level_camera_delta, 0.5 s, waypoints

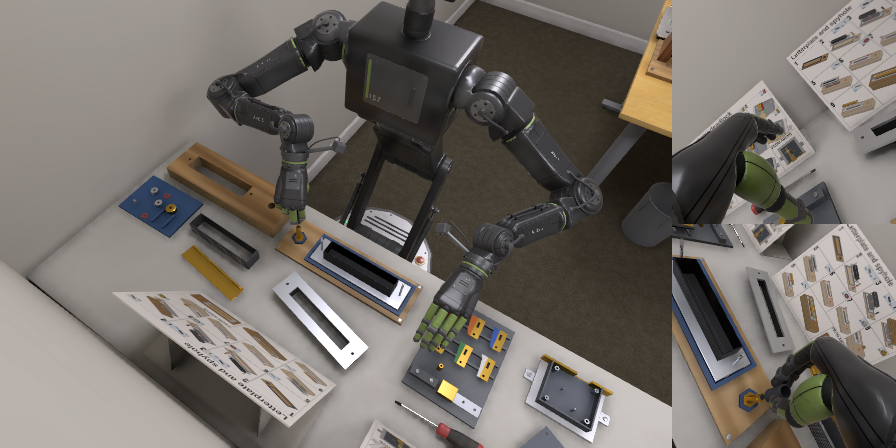R -72 873 622, -4 100 5, -6 5 -100, 11, tips 15 31 124, 24 54 126, 7 60 125, -10 43 56, -22 42 51. L 222 855 325, -30 86 -41, 53 50 68, 96, tips 15 12 123, 21 -106 124, 4 -106 125, -13 -107 122, -28 -104 102. Base. Camera 1007, 2 83 56, 100 -3 0

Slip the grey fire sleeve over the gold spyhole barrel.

R500525500498500496489t500509498i499497499m499494498r500500500l500500500 L500500500500500500500t500500500 B500500500
